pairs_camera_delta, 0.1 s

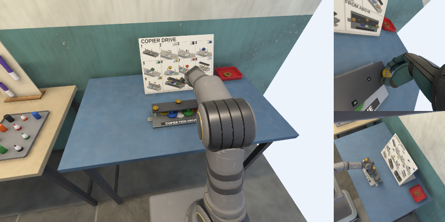R 181 -44 729, -2 69 72, 84 -38 38, 19, tips 12 23 104, 20 55 105, 5 55 105. Base. Head -9 47. Camera 573, 0 -69 -73

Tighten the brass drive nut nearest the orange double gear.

position x=+0 y=-1 z=+0 rotation rx=-0.5 ry=+26.2 rz=+26.2 grip=-15 thumb thumb_x=+4 thumb_y=+18 thumb_z=-6 index index_x=-2 index_y=-10 index_z=-3 middle middle_x=+0 middle_y=-8 middle_z=-3 | base forward=+0 left=+0 turn_left=+0.0
